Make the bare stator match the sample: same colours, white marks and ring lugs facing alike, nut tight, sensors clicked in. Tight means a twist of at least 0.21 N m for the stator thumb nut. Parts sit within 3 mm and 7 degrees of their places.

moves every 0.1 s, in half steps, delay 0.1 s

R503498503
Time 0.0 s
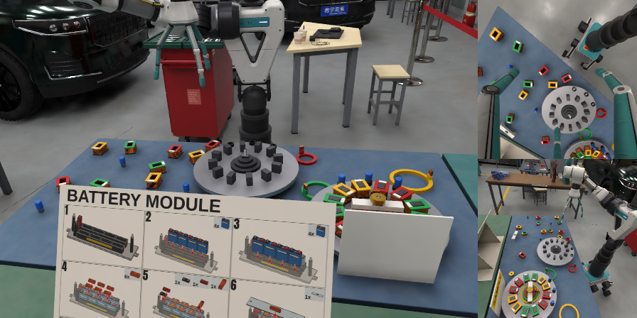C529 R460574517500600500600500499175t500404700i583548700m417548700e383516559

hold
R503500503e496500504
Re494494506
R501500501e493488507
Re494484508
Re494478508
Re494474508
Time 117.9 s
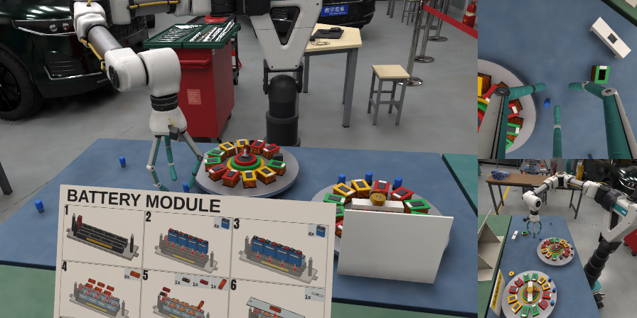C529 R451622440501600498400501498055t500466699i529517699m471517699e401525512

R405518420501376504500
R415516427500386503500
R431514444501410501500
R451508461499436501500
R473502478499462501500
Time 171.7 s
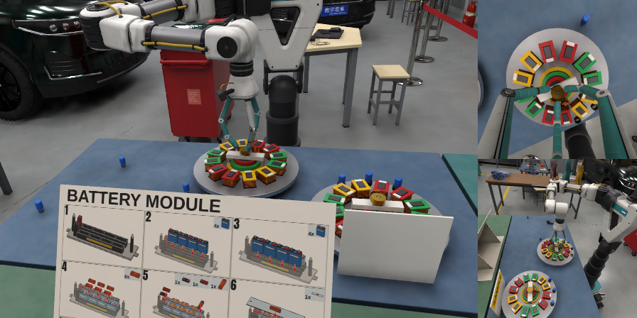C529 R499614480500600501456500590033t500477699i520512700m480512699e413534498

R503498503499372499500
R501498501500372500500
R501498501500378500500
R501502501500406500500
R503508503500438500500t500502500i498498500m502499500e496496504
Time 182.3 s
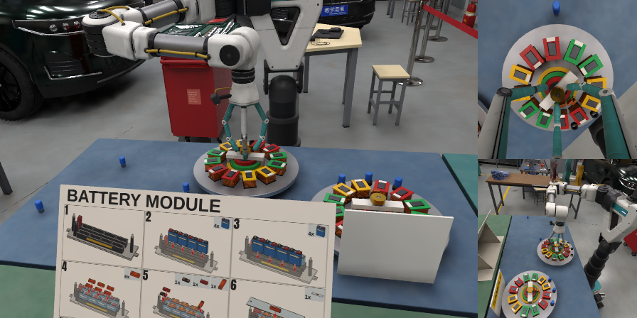C529 R499619480500600500499500600046t500470699i526514700m474515699e413538498

R501498501500470500500
R501498501500468500500e491490506
R501498501500468500500
R501498501500468500500
R503498503500468500500
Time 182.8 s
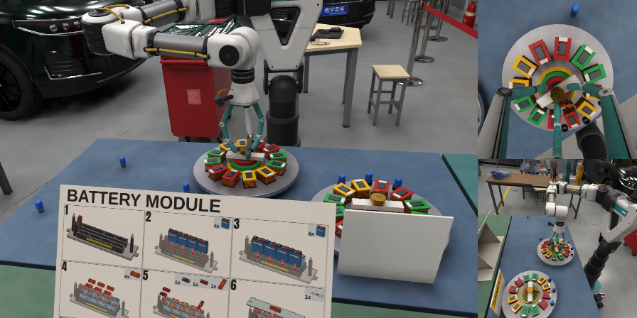C529 R499619480500600500476500597046t500470699i526514700m474515700e413537497

R503498503500470500500
R503498503500470500500m501500499
R501498501500474500500
R501498501500490500500
R501498501499508501500m500501500
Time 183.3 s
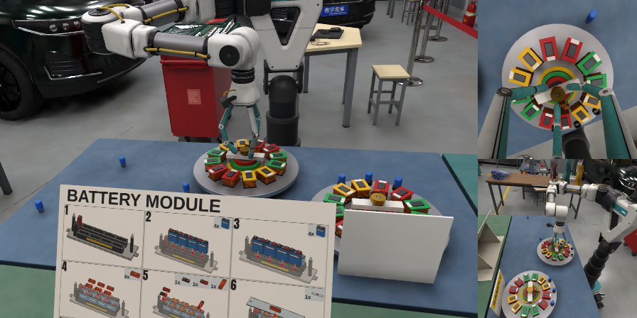C529 R499619480500600501458499591046t500470699i526514700m475514699e413537497

R501498501499522501500
R503498503500528500500
R503498503500530500500
R501498501500526500500
R501498501500518500500
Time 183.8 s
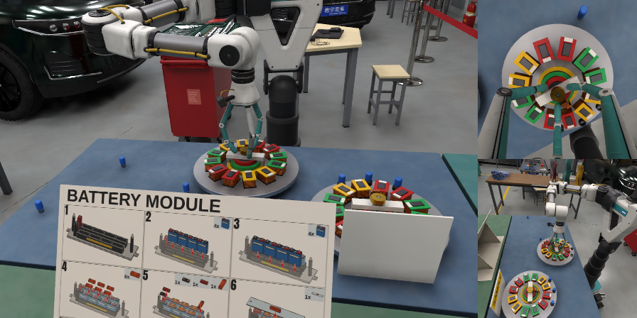C529 R499619480500600500473500596046t500470699i526514700m475515699e413537497

hold
hold
hold
R503500503t500502500i497499500m502498500
R501502504t500507500i493496500m506496500
Rt500512500i489494500m510494500
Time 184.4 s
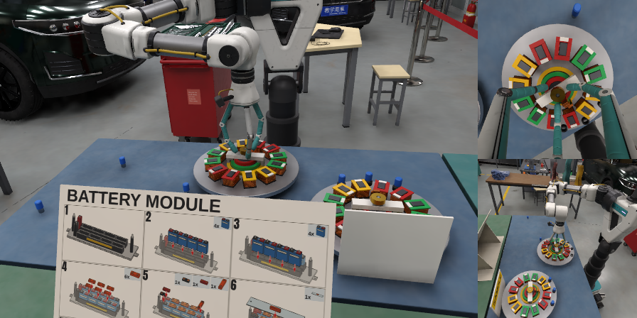C529 R499619480500600500479500598043t500472699i525514700m476514699e413538498

Rt500512500i489494500m510494500
R503502503t500502499i497499499m502499499
Rt500508497i489494496m509495496
Rt500517493i479487490m520488491
R503500503500502500500t500522492i472484488m526485489
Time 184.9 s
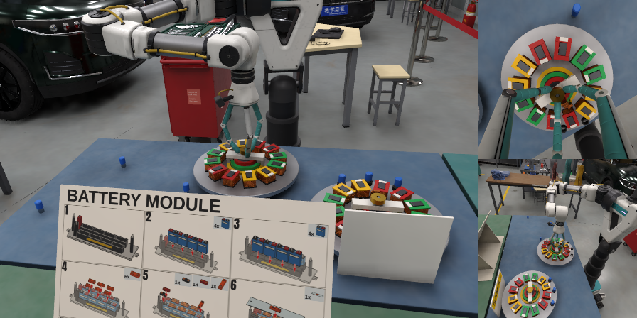C529 R499619480500600500479500598026t500480699i517510699m484510698e413538498

R503500503500512500500i473485489
R504500504500524500500i474485489
R504500504500534500500m525485489
R504500504499542501500i473487489m524484489e493498504
R503498503499546501500
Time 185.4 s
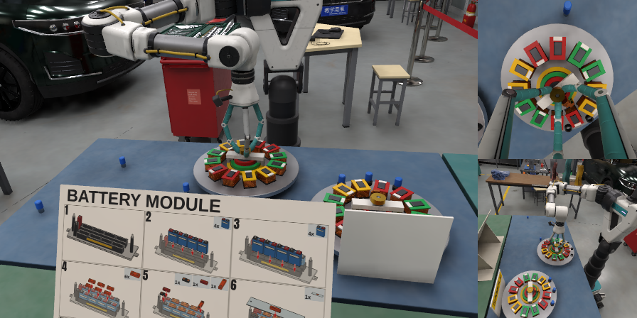C529 R499619480500600500496500600024t500481698i518506698m487511698e413538497

R503498503500550500500i471491489m521482490
R501498504500550500500
R501498504499550499500i468495489m518479490
R501498504499550499500i467497489m517477490
R501498504500550500500i466500489m516475490
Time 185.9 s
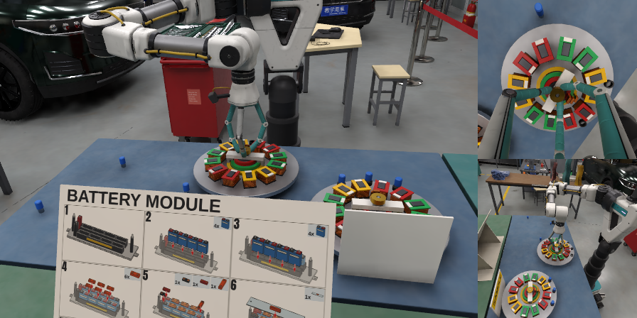C529 R499619480500600500530500595024t500481698i520501698m489514698e413539498

R503498503500544500500i466502489m515473490
R504498504500538500500i466505489m514470489
R504498504500526500500i465506489m512467489
hold
Ri473498491m511466489
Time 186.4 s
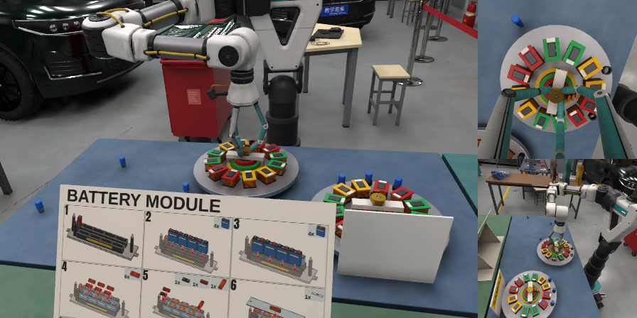C529 R499619481500600500552500586022t500480698i513507697m489514698e413540498

hold
Rt501522492i475499491m512466488
hold
Rt500511497i488499497m509485496
Rt500501500i500500501m500500501
Rt500499500i500501500m499500500
Rt500499500i500501499m498500500
Rt500499500i500502499m497500500
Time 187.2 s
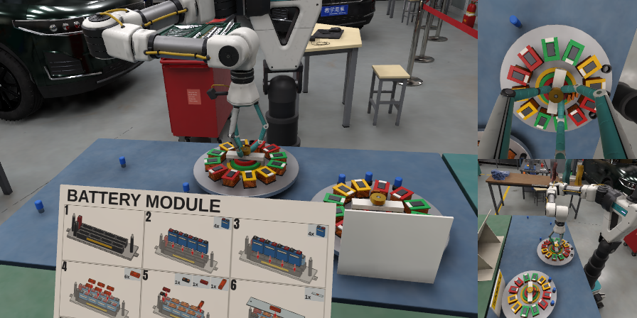C529 R499619481500600500553500585027t500477699i516506698m489516698e413540498

Rt500498499m496500500
Ri499502499
Rt500499500m496500501
Rt500501500m498500500
Rt500502500i498501500
R501498501500492500500t500502500i497500500
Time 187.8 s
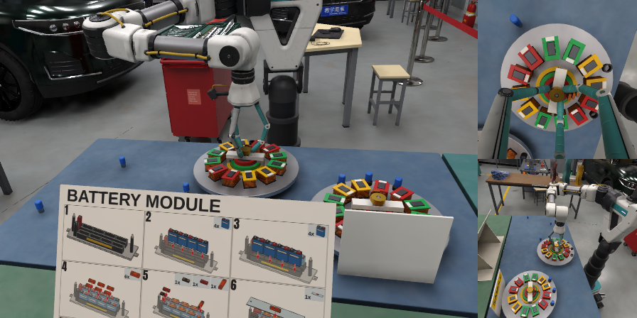C529 R499619480500600500553500585031t500476698i518509697m485516698e413540498

R501498501500480500500i497500500
R501498501500466500500m501500500
R501498501500452500500e496490504
R504498501500444500500t500501500
R504498501500440500500i498498499
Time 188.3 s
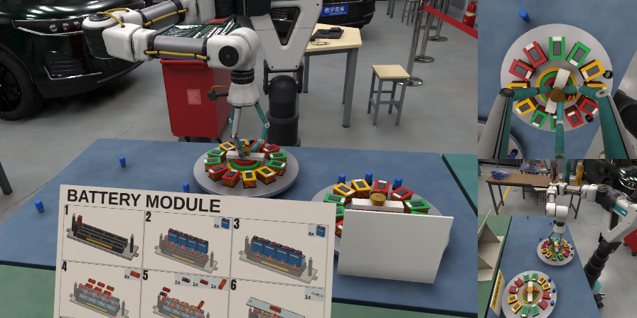C529 R499619480500600500534500594030t500477698i517510698m485516698e413539498

R501498501499438501500
R501498501499438501500i498497499
R501498501500442500500i498496499
R501498501500452500500i499495499
R503498500500464500500t500497501i504500502m498494502
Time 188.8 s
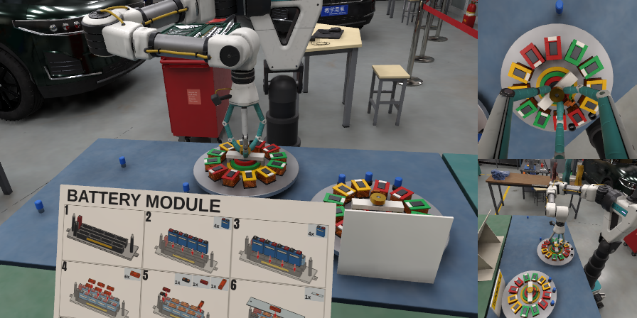C529 R499619480500600500495500600030t500477698i516512698m485516698e413538497

Ri505500502m503491502
Rt500506499i493494498m505492498
R501500501t500517495i481487493m516489492
Rt500522492i472482488m524485487
Ri474483489
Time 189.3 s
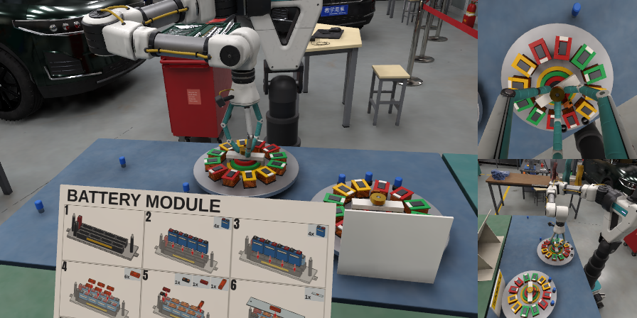C529 R499619480500600500479500598025t500480698i516512698m485509698e413538497

R501498501500506500500t500512497i483488494m516491494
R503498503500518500500t500511497i484488494
R503498503500530500500e494496506
R501500501500540500500
R501498501500544500500
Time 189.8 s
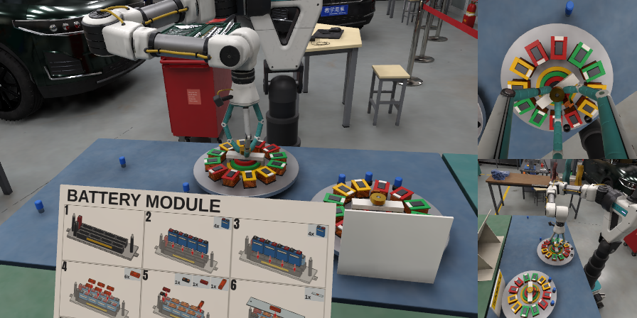C529 R499619480500600500493500600025t500479698i517510698m486510698e414538497

R501498501500548500500i482491494m514489494
R501498501499550499500t500514496i478491493m516486493
R501498501499550499500t500516495i475491491m518483491
R501498501500550500500t500519494i471491489m519479489
R501498501500548500500i471493489
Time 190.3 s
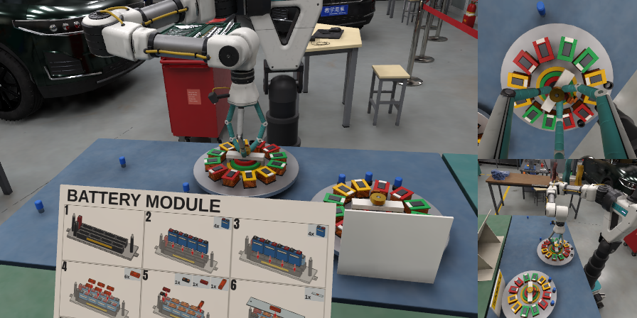C529 R499619480500600500527500596024t500480698i518506698m489513698e413539498

R501498501499546501500i470495489m516477490
R501498501499542501500i469497489m514474490
R503498503500532500500i468499489m513472490
Ri468500490m512470490
Ri470502490m511469490
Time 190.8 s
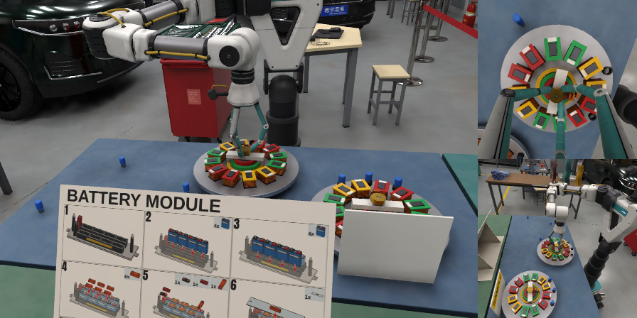C529 R499619481500600500551500586023t500480698i515505697m490515697e413540498

Ri472503491m511468490
Rm511467489
hold
Rt500523491i470500489m515463486
Rt500526490i468499487m517461484
R506498497497502500500i467499487m517460484
R506498497497508500500t500527490m517459484
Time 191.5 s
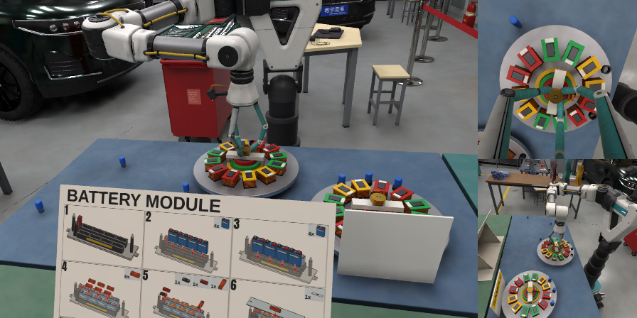C529 R499619481500600500552500585022t500480697i513507697m489514697e413540498

R507498499500516500500i468500488
R509498497500520500500i468501488e494494503
R507498496500520500500
R507498496497514500500
Ri467502488
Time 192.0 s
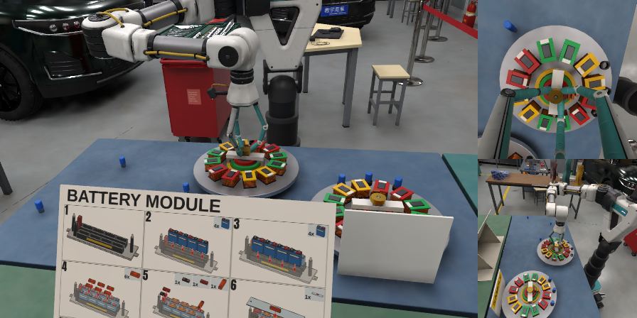C529 R499619481500600501561500579022t500481697i513507697m490515697e413540498

hold
Ri466503487
hold
R507498496500502500500i466504487
hold
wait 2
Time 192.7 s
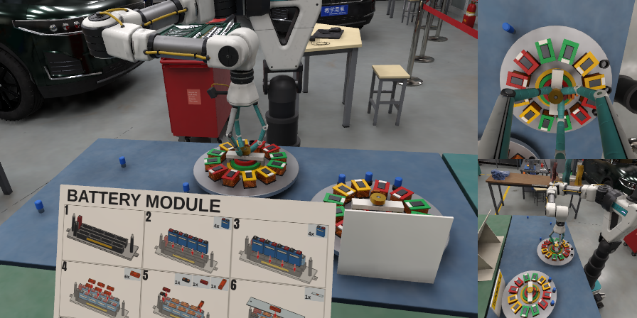C529 R498619481499600501562500579022t500481697i512508697m490515697e413539498

R509498497499496499500
R509498497499490499500
R509498497499486499500
R509498497497484500500t500520493i477496491m517470488
R509498497497484500500t500507498i492500498m506491497
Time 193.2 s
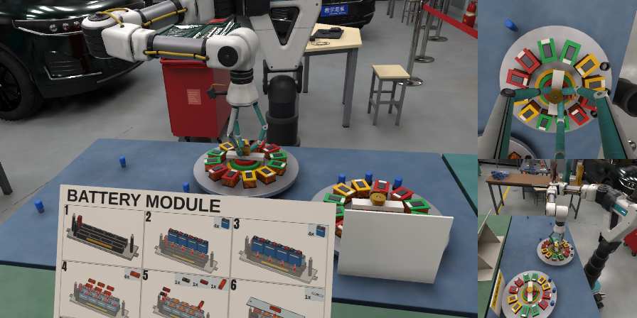C529 R498619481500600501557500582022t500481697i512509697m490515697e413539498

R509498497499484501500t500499500i501500500m500501500
R509498497500488500500t500499500i501501500m499501500
Rt500499500i501501500m498501500
Rt500499500
hold
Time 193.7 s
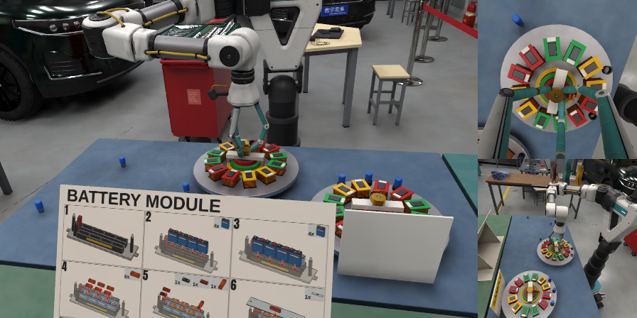C529 R499619480499600500550500587029t500477698i517510698m488517697e414539497

Rm498500500
Rm499500500
Ri497500499
hold
R501492501t500501499i496500498
R501480501i496500499
R489466500500490500500t500500501i498499501m498492501
R460458497500474500500t500507499i490492497m507487497
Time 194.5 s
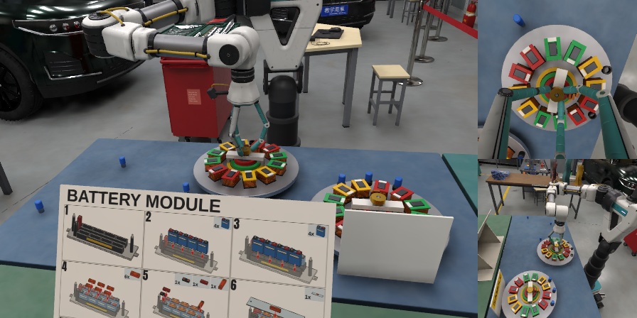C529 R499617480500600500549500587029t500477697i516511698m486516698e413538498

R424468491500452500500t500510499i487491496m511486496
R386488489500430500500t500510498i487492496m517487494
R363508486500416500500t500495503i511507504m490505504
R352520486500408500500
R354524486499408501500i512508504
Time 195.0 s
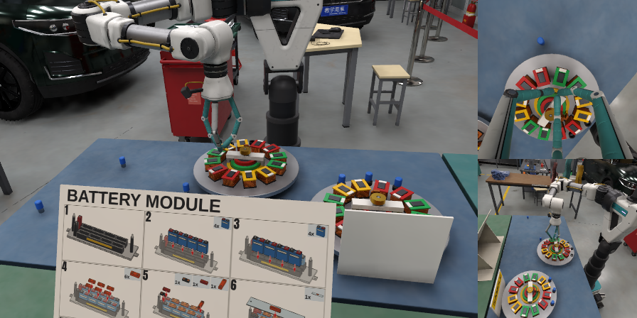C529 R476615478500600500503500600023t500480699i515508698m486508699e398534519

R395516490499434501500
R445506495499464501500
hold
hold
R504498501
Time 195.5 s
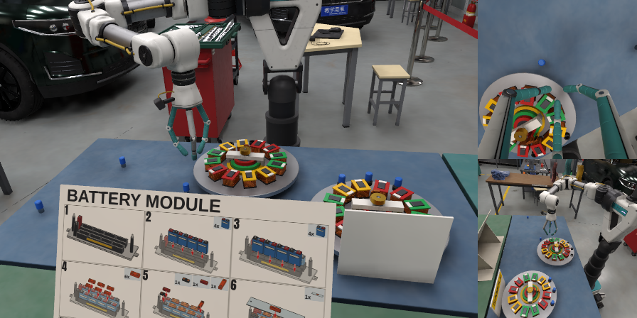C529 R463617476500600500474500597029t500479699i518511699m482510699e393533530

R503498503
R490500501500508500500
R476502498500520500500
R451506495500540500500
R427510493500560500500
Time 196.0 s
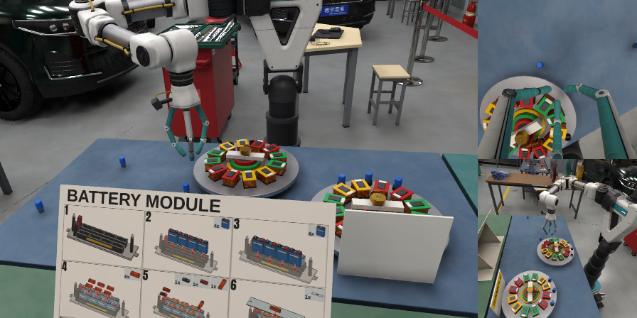C529 R459618476500600500484500599029t500479699i518511699m482510699e393532533

R401516490500578500500
R383518489500594500500
R380518489499596501500
R388518489499590501500
R412514491499572501500
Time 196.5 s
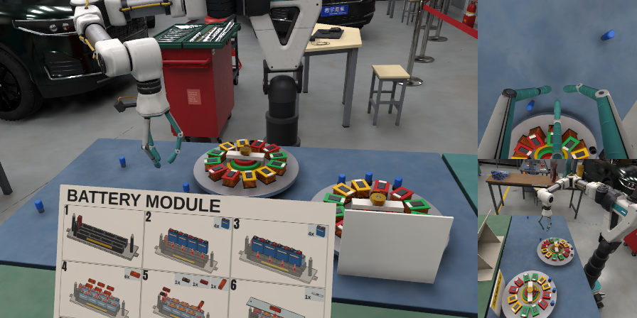C529 R438622474500600500539500592029t500479699i518511699m482510699e390531544

R435510494500552500500
R462504495500532500500
hold
hold
hold
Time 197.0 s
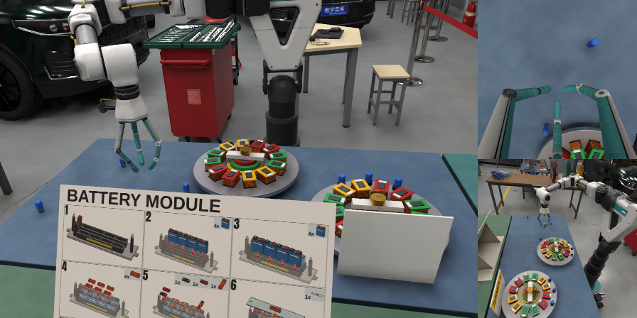C529 R427624472501600500565500576029t500479699i518511699m482510699e389530550

hold
hold
hold
R504496501
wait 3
R503498503 B499499500
B492492500
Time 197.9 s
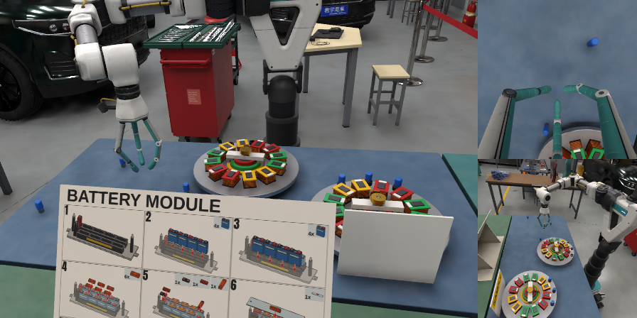C529 R427624472500600500565500576029t500479699i518511699m482510699e389530550

B480482500
B469472500
B462464500
R494500503500500500500 B459461501
B461463501
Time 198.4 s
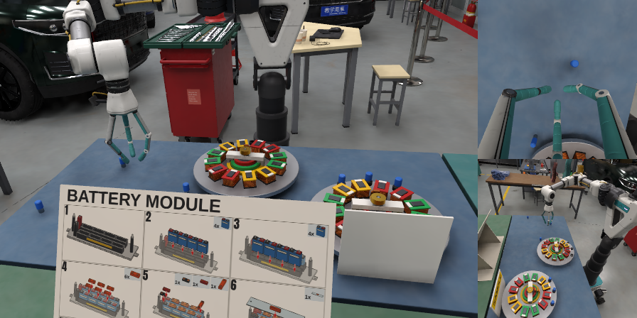C529 R413624488500600500565500576029t500479699i518511699m482510699e374530566

B467470500
B476480499
B488491500
hold
hold
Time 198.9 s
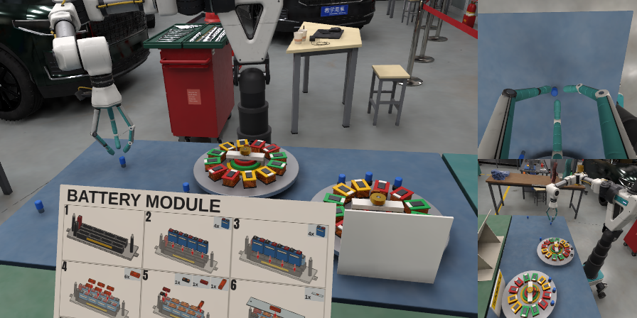C529 R403624499500600500565500576029t500479699i518511699m482510699e365530575

hold
hold
hold
hold
hold
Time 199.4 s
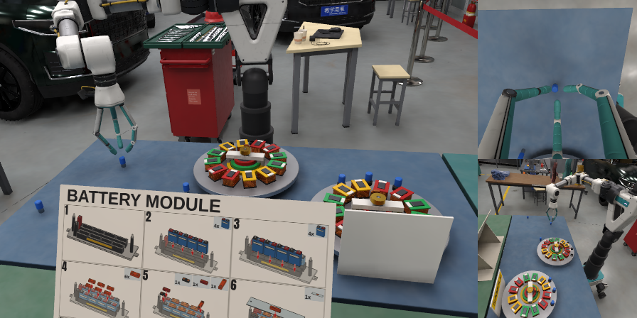C529 R404624498500600500565500576029t500479699i518511699m482510699e365530576

hold
hold
R506514497
R509532492
R509544492
